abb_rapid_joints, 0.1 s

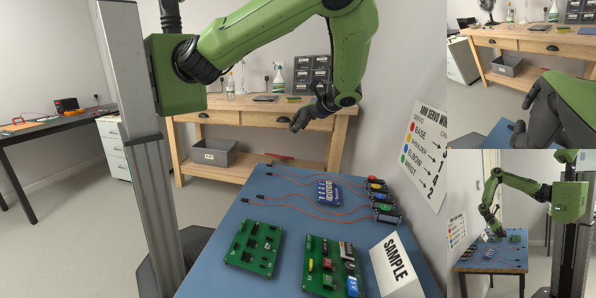R joints -40 121 111 43 108, 361 -233 178, -45 39 -80, 65 76 1, 11, tips 18 29 106, 18 65 107, 6 43 74, -10 41 66. Torso joints 615. Base. Camera -180 -741 405, 43 82 -38, 87 -49 -5
MoveAbsJ [-40.5,121.0,111.3,42.9,108.2], vmax, fine, tool0;
g_MoveTo 10.6;
Set_thumb [17.5,28.7,106.0];
Set_index [17.5,65.1,107.3];
Set_middle [6.1,43.5,74.5];
Set_ring [-10.0,40.5,65.9];
Set_torso [615.3];
Set_base [0.0,0.0,0.0];

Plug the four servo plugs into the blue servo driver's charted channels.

MoveAbsJ [-40.1,121.2,111.1,43.7,108.6], vmax, fine, tool0;
g_MoveTo 10.5;
Set_thumb [17.5,28.5,106.0];
Set_index [16.8,64.3,107.5];
Set_middle [6.0,43.5,74.6];
Set_ring [-10.0,40.5,65.8];
Set_torso [587.5];
